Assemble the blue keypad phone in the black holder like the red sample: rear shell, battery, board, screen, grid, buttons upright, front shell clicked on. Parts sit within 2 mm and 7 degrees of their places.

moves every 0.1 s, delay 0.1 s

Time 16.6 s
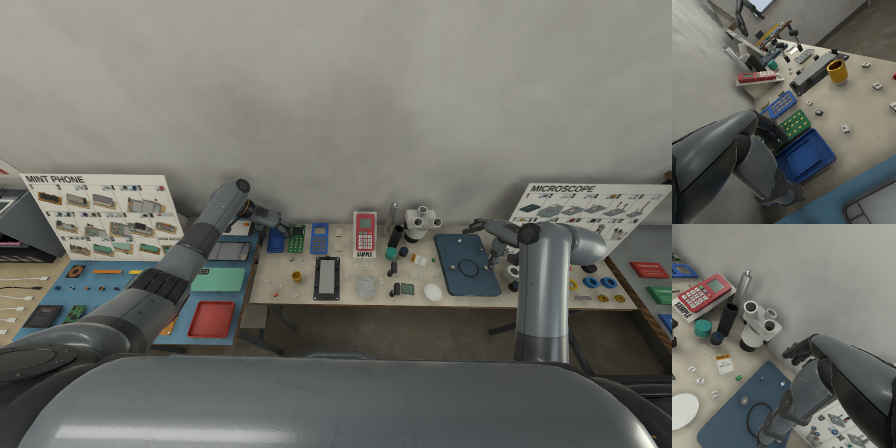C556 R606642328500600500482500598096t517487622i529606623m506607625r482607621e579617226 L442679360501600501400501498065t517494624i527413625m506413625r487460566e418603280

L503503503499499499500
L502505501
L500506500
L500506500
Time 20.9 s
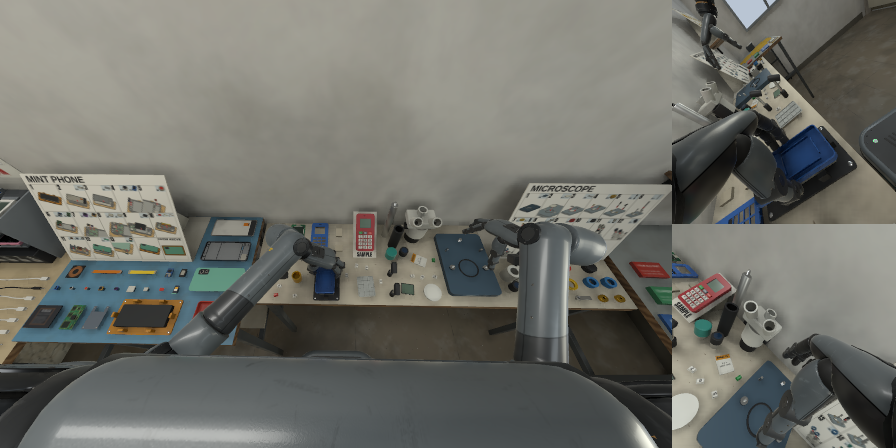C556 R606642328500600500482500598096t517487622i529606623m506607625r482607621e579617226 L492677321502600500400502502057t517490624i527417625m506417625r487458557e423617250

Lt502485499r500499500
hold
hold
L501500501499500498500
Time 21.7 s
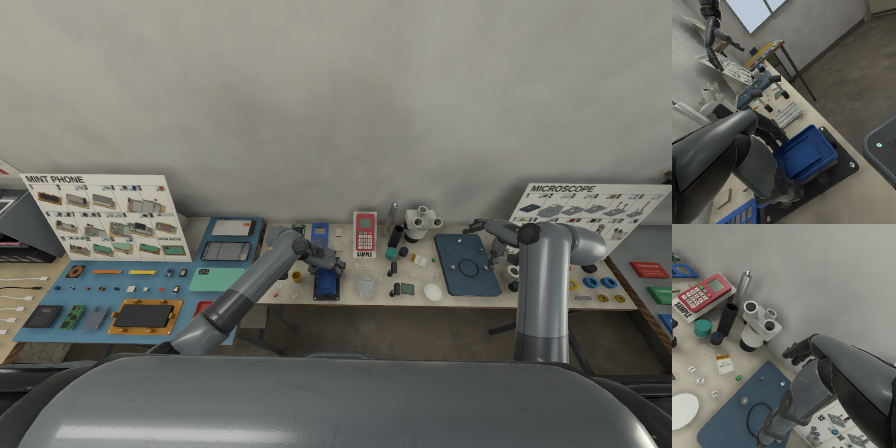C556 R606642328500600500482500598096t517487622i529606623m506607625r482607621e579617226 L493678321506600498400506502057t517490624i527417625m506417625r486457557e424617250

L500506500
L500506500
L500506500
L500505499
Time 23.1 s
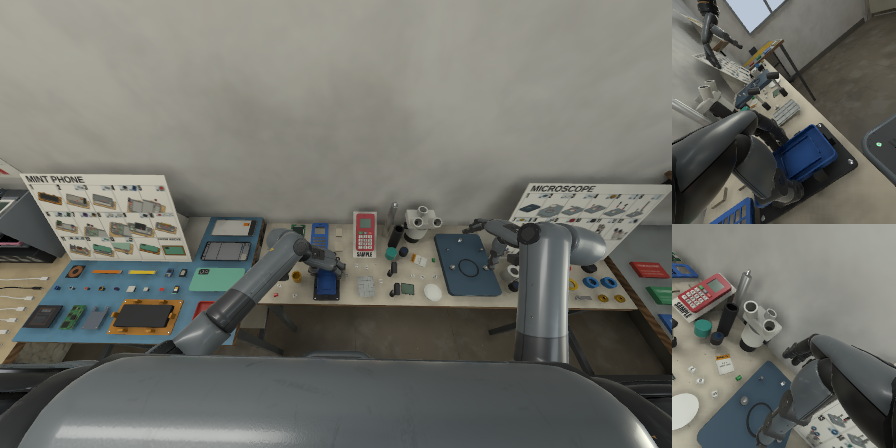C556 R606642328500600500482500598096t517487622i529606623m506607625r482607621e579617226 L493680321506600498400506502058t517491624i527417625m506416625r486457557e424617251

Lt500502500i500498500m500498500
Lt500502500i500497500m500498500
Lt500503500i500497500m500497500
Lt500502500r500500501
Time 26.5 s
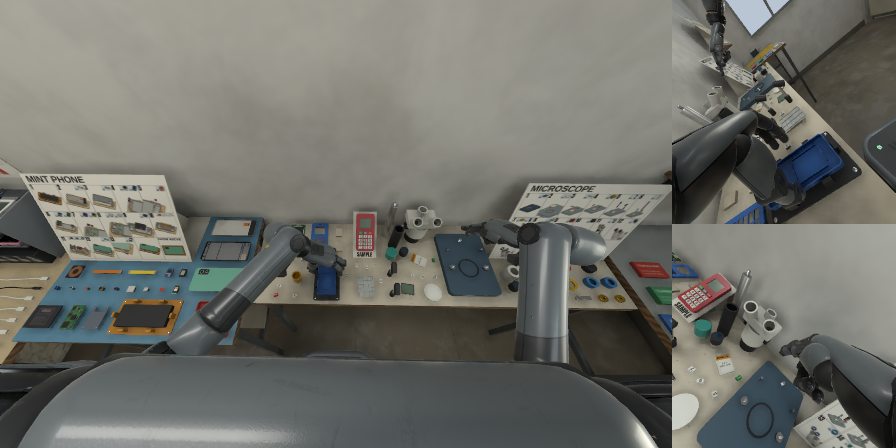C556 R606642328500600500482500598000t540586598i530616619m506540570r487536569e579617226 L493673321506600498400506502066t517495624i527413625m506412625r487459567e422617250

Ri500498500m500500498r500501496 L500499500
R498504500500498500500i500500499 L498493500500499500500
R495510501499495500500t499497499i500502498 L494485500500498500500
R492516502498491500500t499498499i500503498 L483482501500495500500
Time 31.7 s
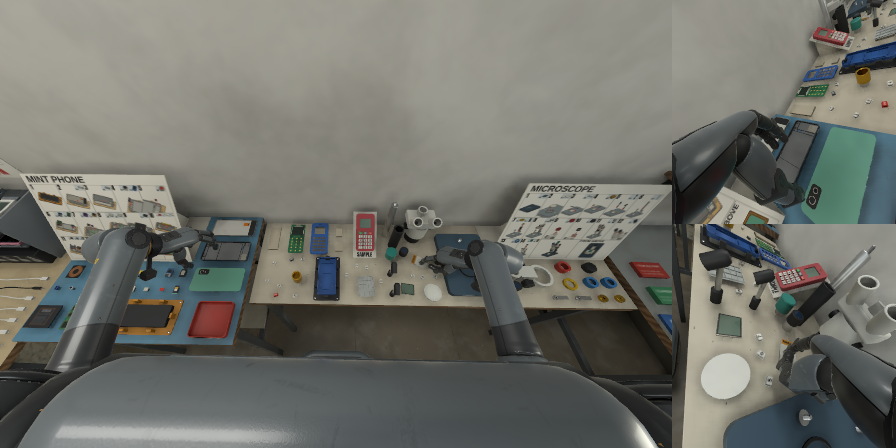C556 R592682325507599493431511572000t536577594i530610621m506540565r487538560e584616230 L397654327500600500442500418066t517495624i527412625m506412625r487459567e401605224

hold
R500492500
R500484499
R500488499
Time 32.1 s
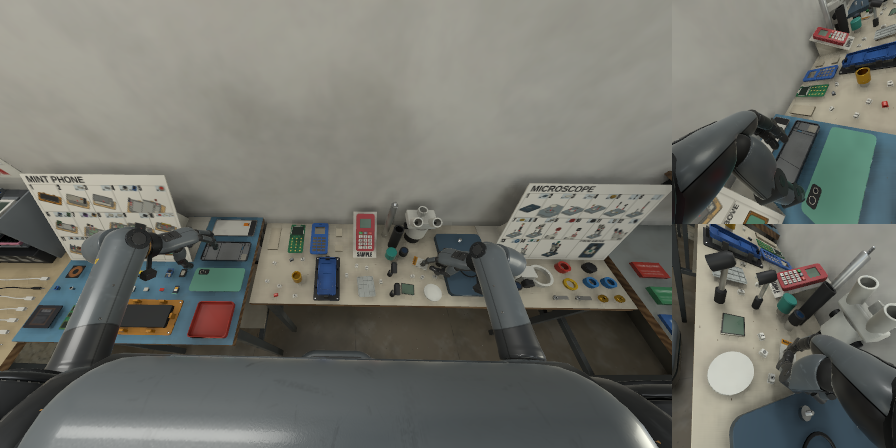C556 R593681324507599492431511572000t536577594i530610620m506540565r487538560e584615229 L397654327500600500442500418066t517495624i527412625m506412625r487459567e401605223

hold
hold
hold
hold
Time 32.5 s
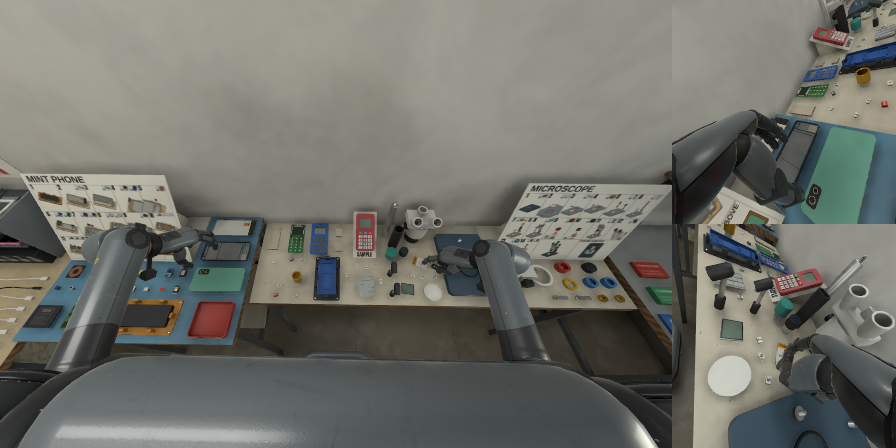C556 R593678324508599492431511572000t536577594i530610620m506540565r487538560e584615229 L397654327500600500442500418066t517495624i527412625m506412625r487459567e402605223

hold
R499500502
R498501504
R498502505
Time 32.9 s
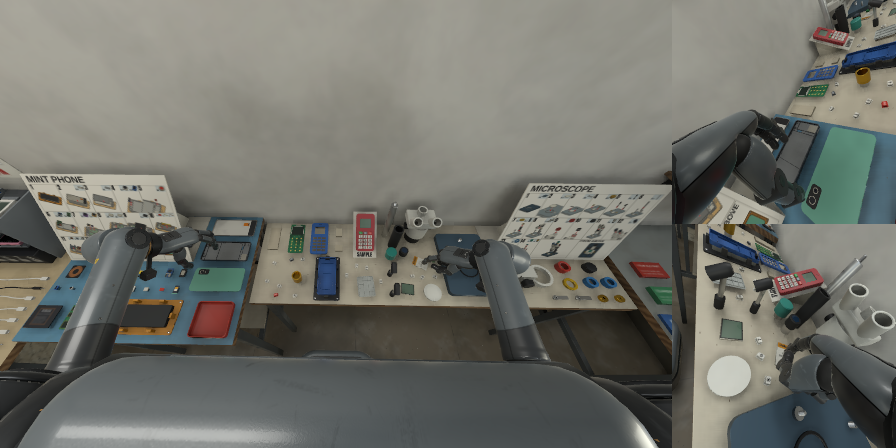C556 R592678325507599492431511572000t536577594i530610620m506540565r487538560e584615229 L397654327500600500442500418066t517495624i527412625m506412625r487459567e401605224

R498503505
R497502505
R498503503
R499504501
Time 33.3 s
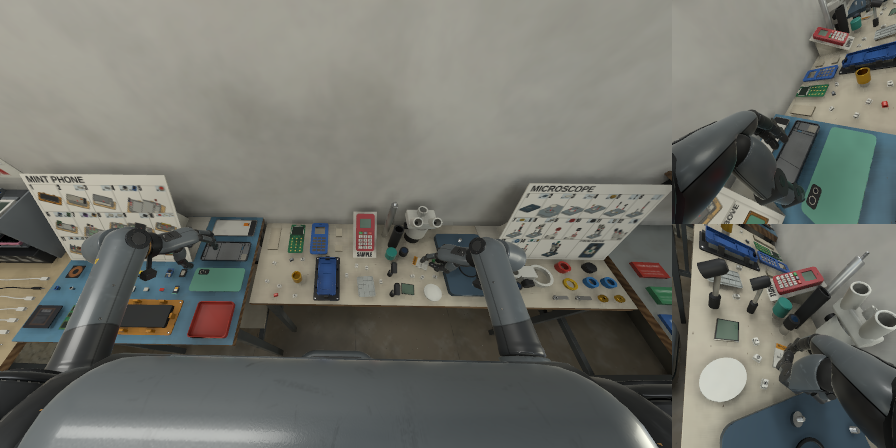C556 R592679326507599492431511572000t536577594i530610620m506540565r487538560e584615231 L397654327500600500442500418066t517495624i527412625m506412625r487459567e401605223

R500505500
R500506500
R500506500
R500506500
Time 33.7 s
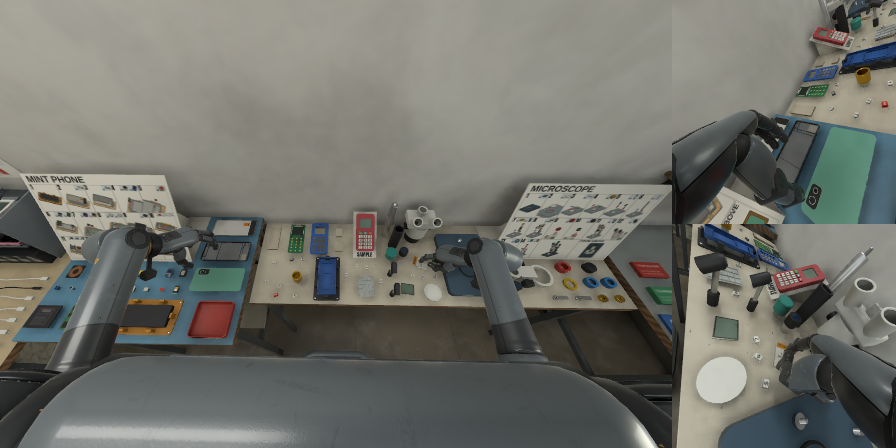C556 R591681327508599492431511572000t536577594i530610620m506540565r487538560e584616232 L397654327500600500442500418066t517495624i527412625m506412625r487459567e401605223

R500505500
R500500500
hold
hold
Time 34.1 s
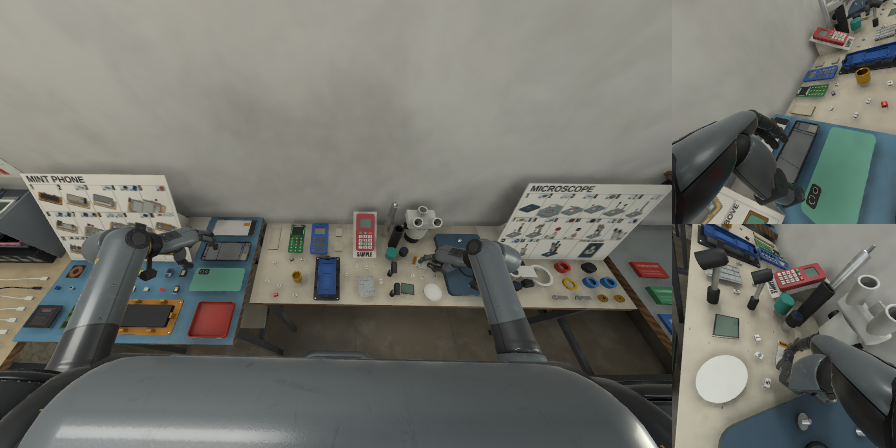C556 R591682327507599493431510572000t536577594i530611620m506540565r487538560e584616232 L397654327500600500442500418066t517495624i527412625m506412625r487459567e402605224

hold
R500500499
hold
hold
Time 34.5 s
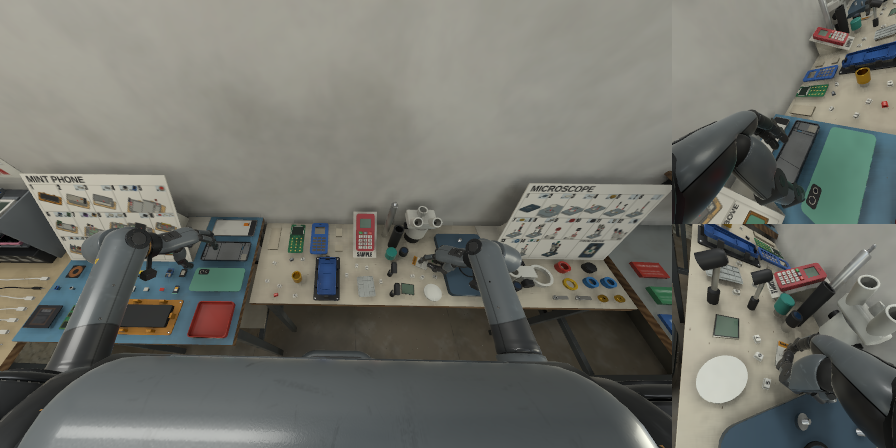C556 R591682327507599492431510572000t536577594i530610620m506540565r487538560e584616232 L397654327500600500442500418066t517495624i527412625m506412625r487459567e402605223

Ri500499501
R501501499
R502501498
R502501497i500499500
R503501496500500500500
R504501495i500498500
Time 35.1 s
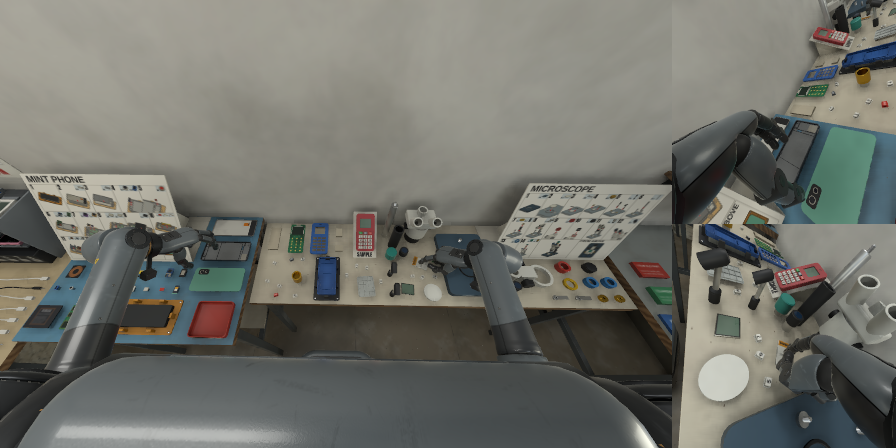C556 R592682327507599493431510572000t536577594i530611621m506540565r487538560e584616231 L397654327500600500442500418066t517495624i527412625m506412625r487459567e402605223

R505501495
R504501495
R503501496i500498501
R502501497i500497501
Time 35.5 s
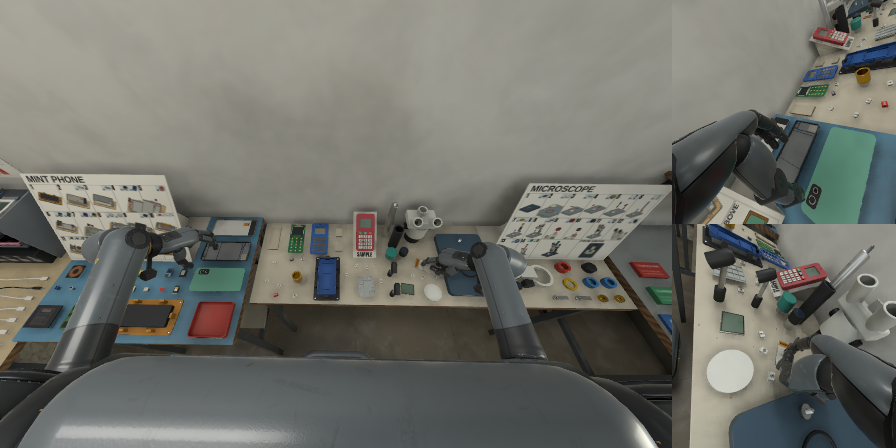C556 R593682324507600493431510572000t536577594i530611620m506540565r487538560e584615230 L397654327500600500442500418066t517495624i527412625m506412625r487459567e402605223

hold
R501501499
Ri500497501
hold
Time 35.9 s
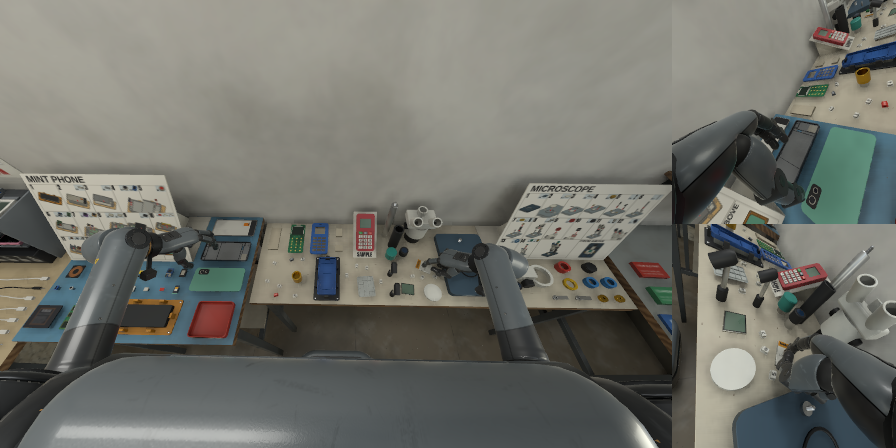C556 R594682324507600493431510572000t536577594i530610620m506540565r487538560e585615229 L397654327500600500442500418066t517495624i527412625m506412625r487459567e402605223

R500499500500500500500i500497502
R500492500
R500483500i500499501
R501474500i500501499
R500470500i500502499
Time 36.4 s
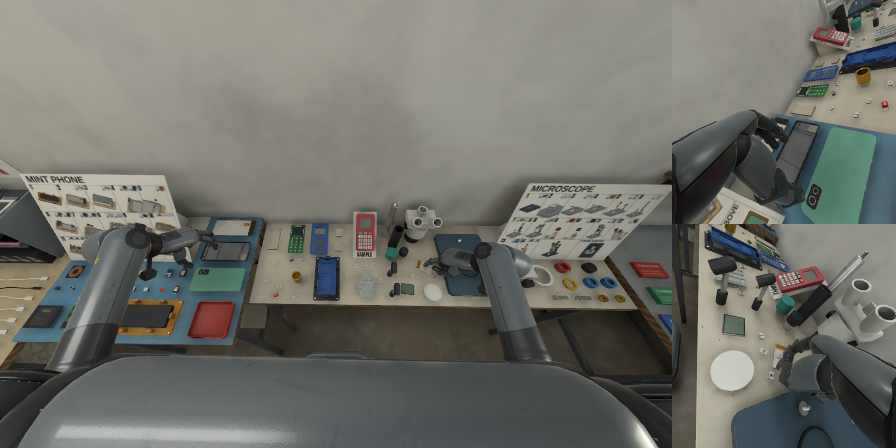C556 R594679323507600493431510572000t536577594i529607622m506540565r487538560e585615228 L397654327500600500442500418066t517495624i527412625m506412625r487459567e401605223

R500479500i500502499
R500493500
hold
hold
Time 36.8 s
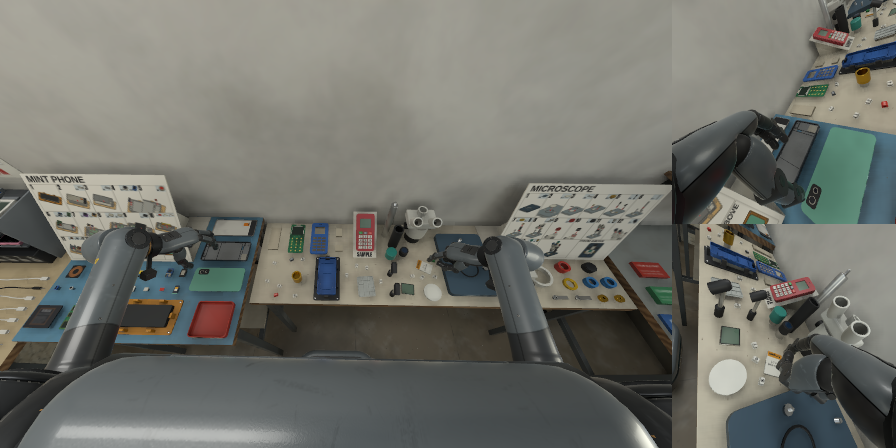C556 R594670323507600493431510572000t536577594i529609621m506540565r487538560e587614227 L397654327500600500442500418066t517495624i527412625m506412625r487459567e402605224

Rt500499502
Rt499487515i500499501m500500501
Rt494460529i500498502m500501504r500501502
Rt489434529i499496503m500501506r500501504
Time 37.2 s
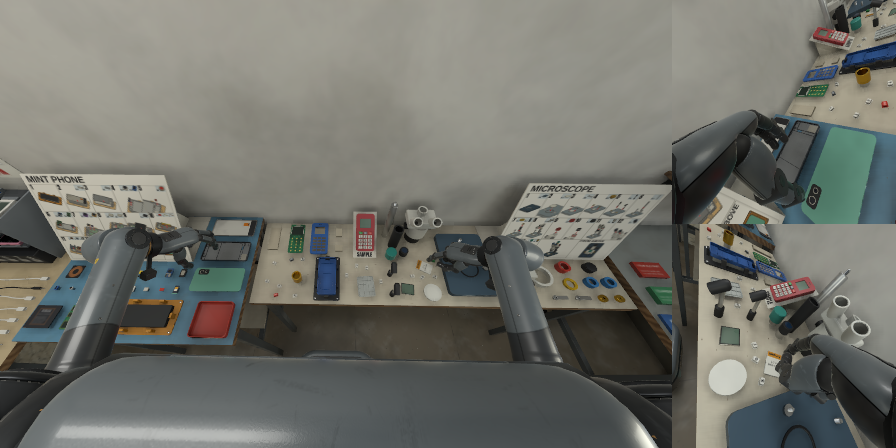C556 R594670324507600493431510572000t535571602i529609621m506540565r487538560e587614227 L397654327500600500442500418066t517495624i527412625m506412625r487459567e402605223

Rt485425515m500503508r500501505
Rt486445502m500502505r500501504
Rt491469495m500503504r500502504
Rt495487497
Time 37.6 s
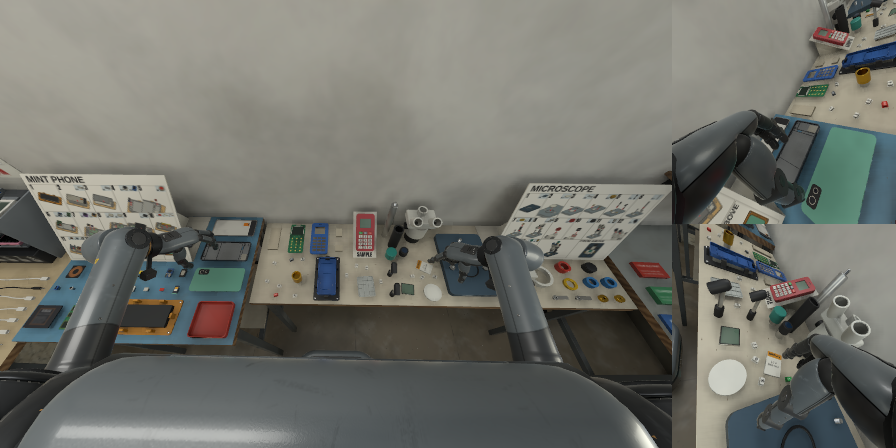C556 R594670324507600493431510572062t520495624i529605624m506543573r487539565e587614227 L397654327500600500442500418066t517495624i527412625m506412625r487459567e401605223

hold
R500500500500499500500t499505501i500498501m500500501
R499500501500496500500t499513502i499493501
R498500501501492500500t500517501i499488501
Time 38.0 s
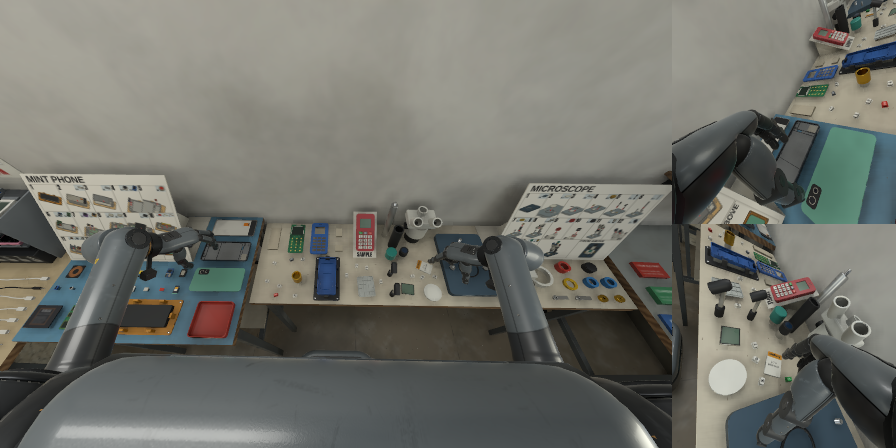C556 R594670324507600493430510571067t517491623i529603624m506544575r487540567e587614227 L397654327500600500442500418066t517495624i527412625m506412625r487459567e401605223

R496500502503486499500t500513500i499488500
R494501503504481499500t500510500i499489500
R494501504504478500500t500511500i499489500
R493501504504476501500t500514500i499489500
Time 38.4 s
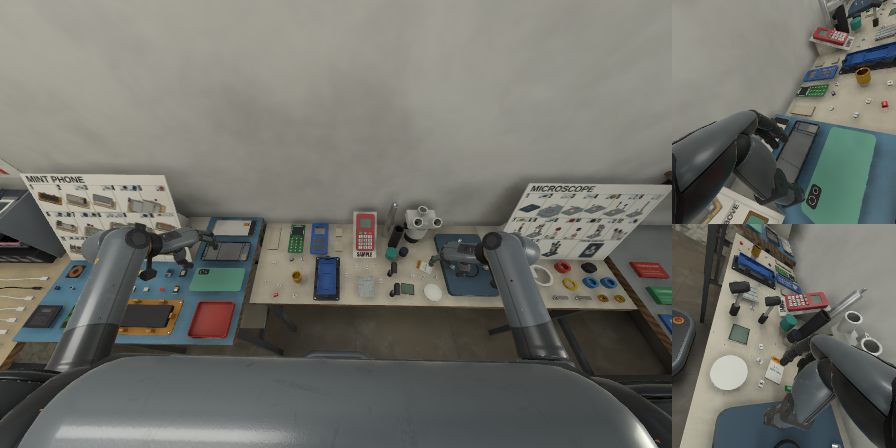C556 R592671325509600499416508553043t517507624i527588625m506544575r487540567e590612229 L397654327500600500442500418066t517495624i527412625m506412625r487459567e401605223

R493501504504474502500t500513500i499489500e508496516
R493501504505473502500t500509500i499489500
R493501504505474502500t500507500i499488500
R494501504504475502500t500498499i500496499r500500499
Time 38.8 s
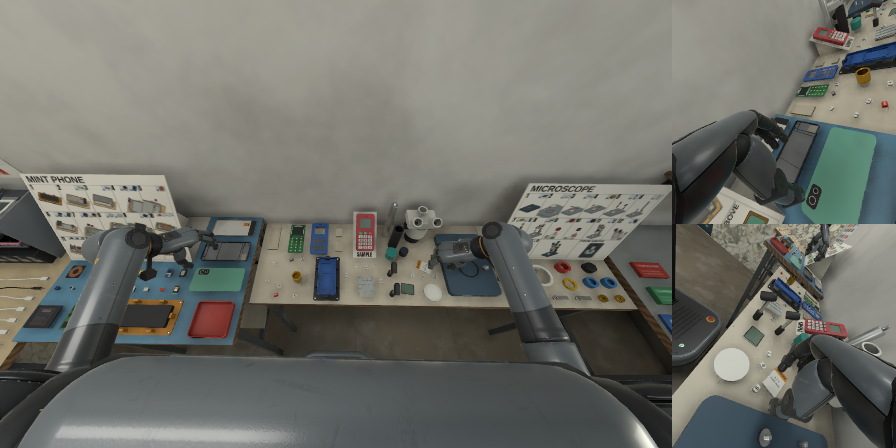C556 R589671327506600508402504521024t517520624i526576625m506544575r487540567e594611236 L397654327500600500442500418066t517495624i527412625m506412625r487459567e401605223

R494502504503475503500t501511497i499485496m500500498r500500498
R494501504503474503500t500501500i500498500m500500499r500500499
R494501505503474503500t500506499i499494499
R494501505503474504500t502517496i499484495m500500498r500500498
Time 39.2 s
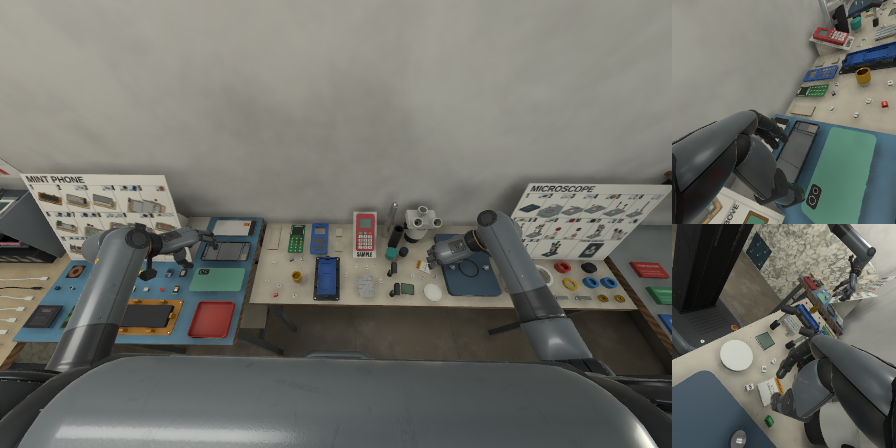C556 R585672329496599515403500477011t517526623i525564624m506544574r487540566e597608245 L397654327500600500442500418066t517495624i527412625m506412625r487459567e401605223

R494501505503474504500t500498501i500502501m500500501r500500501
R494502505502475504500t500495502i501507502
R495505505501477504500
R496508504501481503500
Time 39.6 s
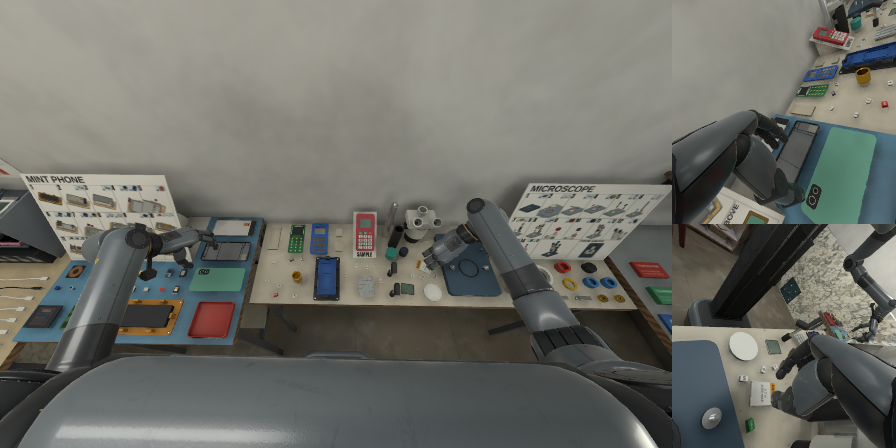C556 R583672331485598515416496445008t518529623i525563624m506544574r487540566e598605256 L397654327500600500442500418066t517495624i527412625m506412625r487459567e401605223

R497511503500488502500
R498512501500494501500
R499508500
hold
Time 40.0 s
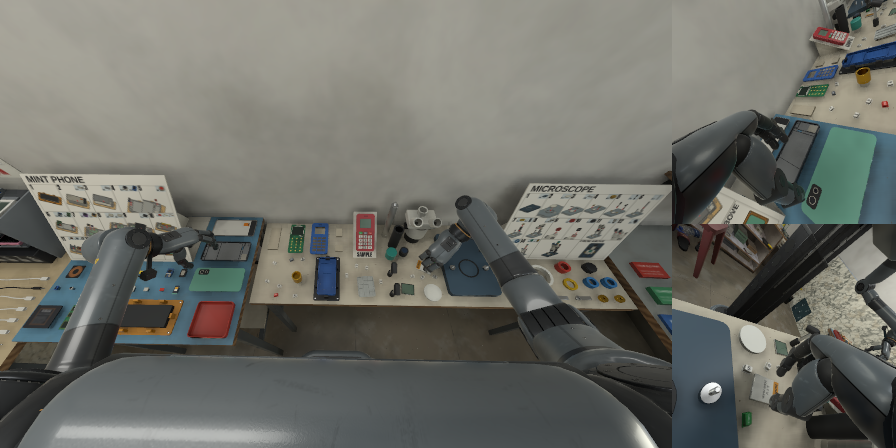C556 R581677332479597512430493429015t517525624i525568625m506544575r487540567e595604264 L397654327500600500442500418066t517495624i527412625m506412625r487459567e402605223

hold
hold
R501502499
R501504499
R500505499
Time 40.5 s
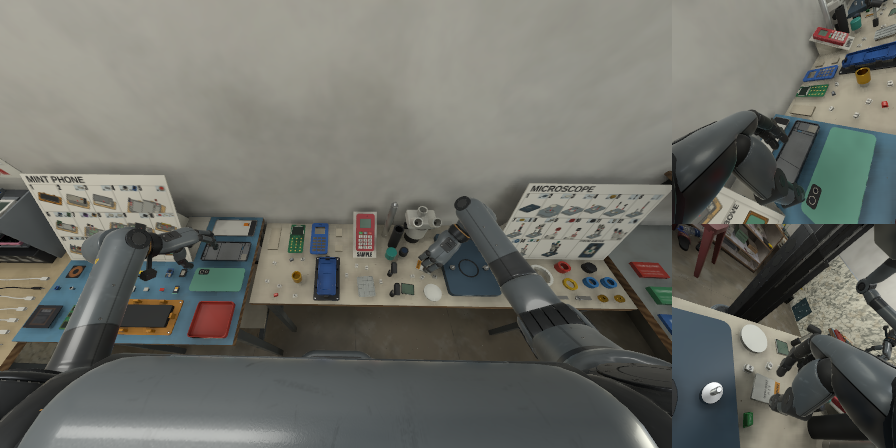C556 R581678332479597513429494429015t517524624i525568625m506544575r487540567e595604265 L397654327500600500442500418066t517495624i527412625m506412625r487459567e402605223

R500505500
R500506500
R500506500
R500505500
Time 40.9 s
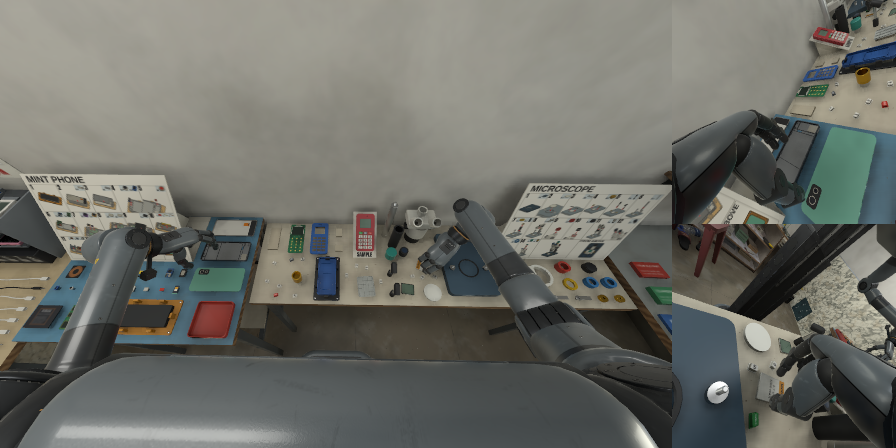C556 R581680332479597512429494430015t517524624i525568625m506544575r487540567e594604265 L397654327500600500442500418066t517495624i527412625m506412625r487459567e401605223

R500505500
R500506499
R500506499
R500499500
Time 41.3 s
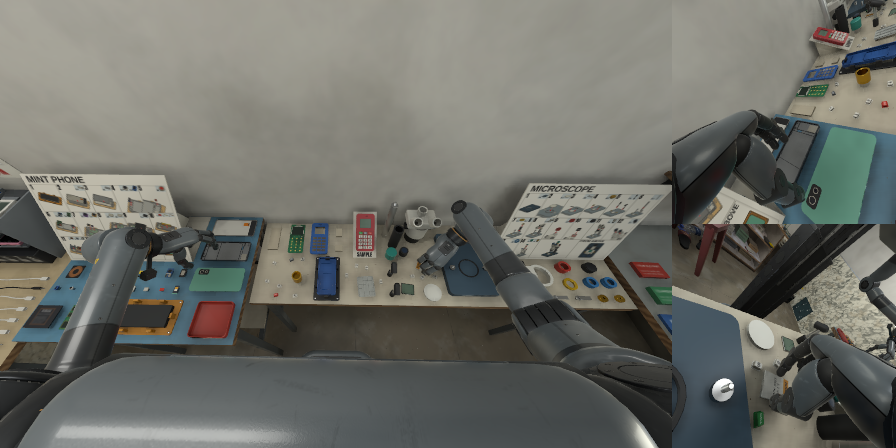C556 R581683332479597513429494430015t517525624i525568625m506544575r487540567e593604266 L397654327500600500442500418066t517495624i527412625m506412625r487459567e402605223

hold
hold
hold
hold
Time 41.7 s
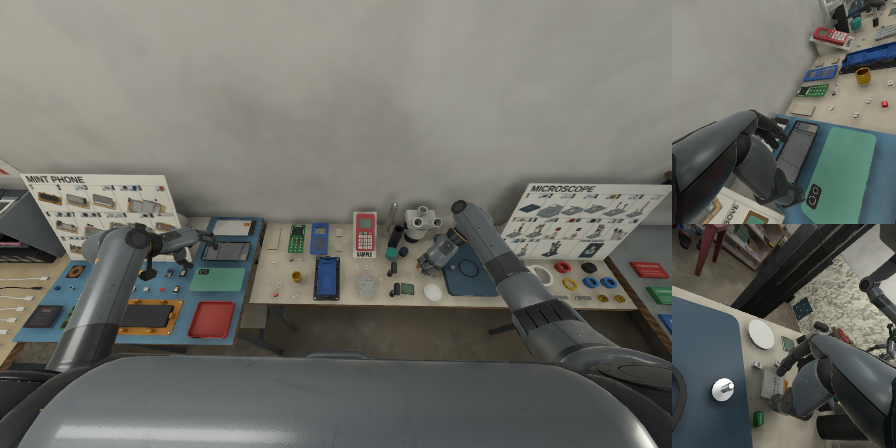C556 R581682332479597513429494430015t517525624i525568625m506544575r487540567e593604266 L397654327500600500442500418066t517495624i527412625m506412625r487459567e401605223

Rt500500499
hold
hold
hold
hold
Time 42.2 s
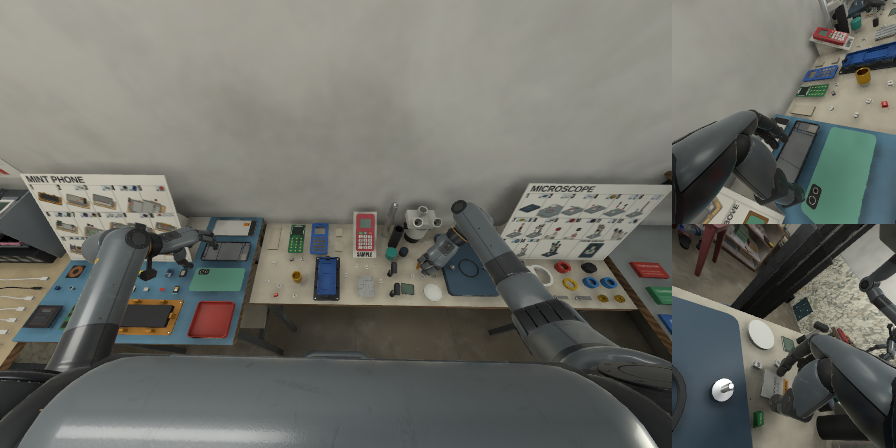C556 R581682332479597512429494430015t517525623i525568625m506544575r487540567e593604266 L397654327500600500442500418066t517495624i527412625m506412625r487459567e401605223

R498499499t500502501i500496500
R497500499t500508501i499491500
Rt500511500i499489500
Rt500504499i500496499
Rt501506498i500494497m500500498r500500498
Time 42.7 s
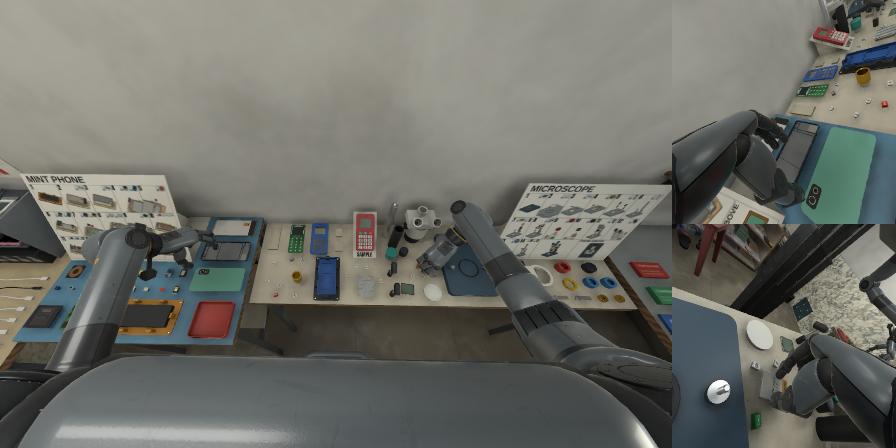C556 R581682332479597513429494429009t517529624i525563626m506544575r487540567e594604266 L397654327500600500442500418066t517495624i527412625m506412625r487459567e402605224

R500501500t501507497i499493496m500500497r500500497
R500499500t501509498i499492497
R500491500t501510497i499491497m500500497r500500497
R500481500i499491497m500500497r500500497
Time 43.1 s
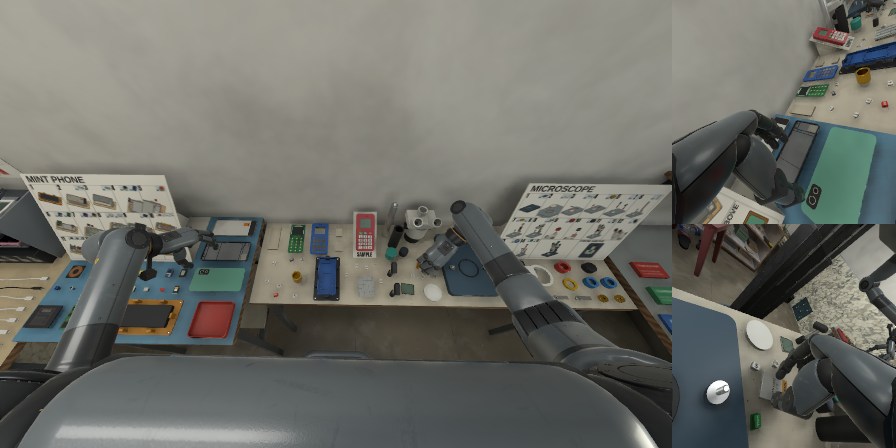C556 R580682332479597512429494430008t516528623i525562624m506544572r487540564e594604266 L397654327500600500442500418066t517495624i527412625m506412625r487459567e401605223

R499469500500501500500t501506499i500495499m500500497
R498460499i500498500m500500497r500500497e516493488
R500510500500499500500t499496503i500505504m500500505r500500505e497501504
Ri500506503m500500506e488505510
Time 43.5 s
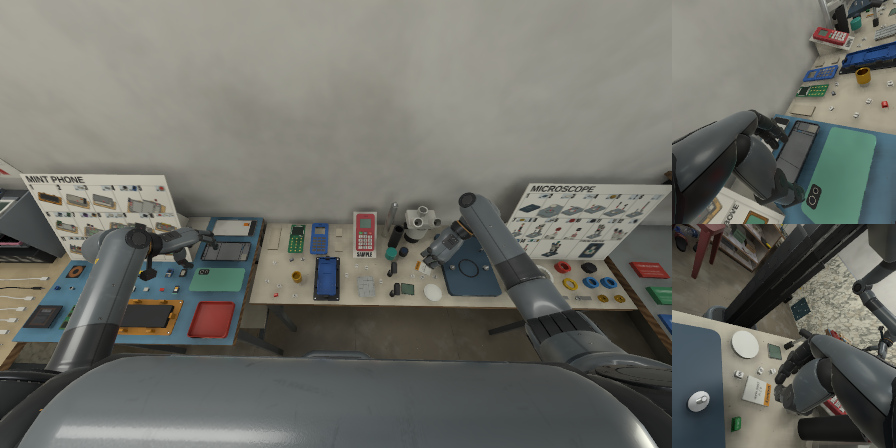C556 R580669332480597513429494430000t518539621i524553622m506544569r487540561e598603261 L397655327500600500442500418066t517495624i527412625m506412625r487459567e401605223

Rt500499501i500502501m500500505r500500505
Rt501508498i500493497m500500499r500500499
Rt501512496i499489496m500500497r500500497
R500500498500501500500t501508497i500492497
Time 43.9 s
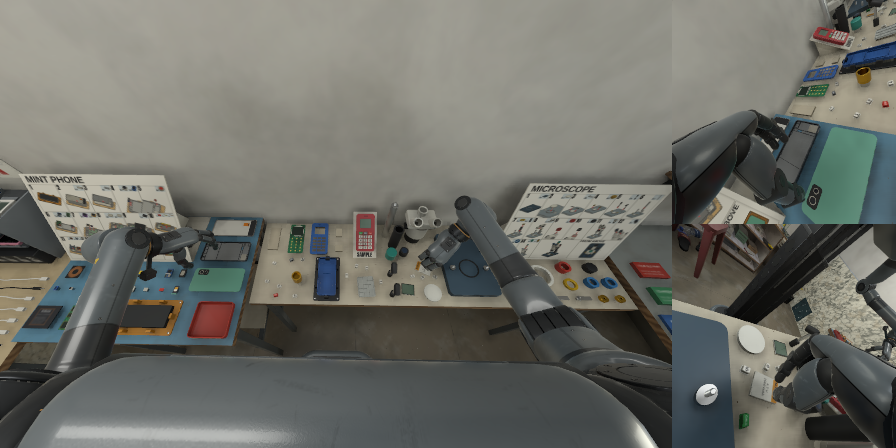C556 R580676332479597512429494429000t517537623i524556624m506544574r487540566e595604263 L397654327500600500442500418066t517495624i527412625m506412625r487459567e401605223

R499502499500503500500t500499500i500501500m500499500r500500499
R497503500499504499500t500489502i501511502m500500502r500500502
R495504499499505499500t500485502i501515503m500500503r500500503
R495504499499506499500t500486501i501513502m500501503r500500503
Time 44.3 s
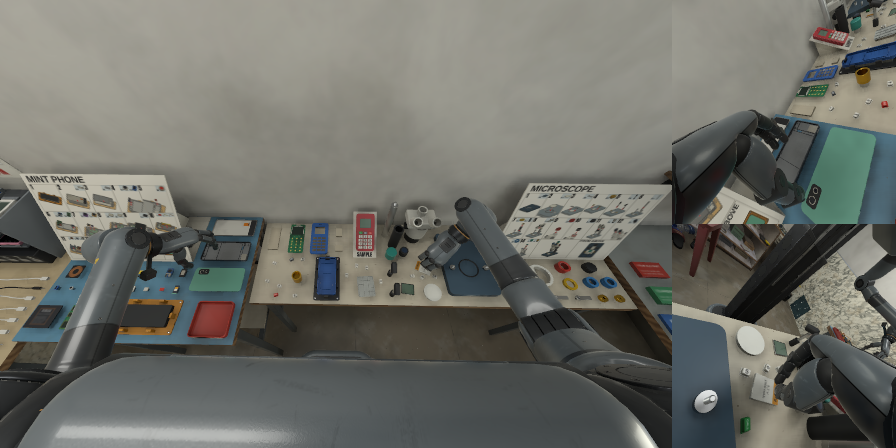C556 R580677332480597513427494432000t517539622i524554623m506543572r487540564e595605263 L397654327500600500442500418066t517495624i527412625m506412625r487459567e401605223

R497503498499505499500
R498502499499503499500
R499501500t500499500i500501500
hold
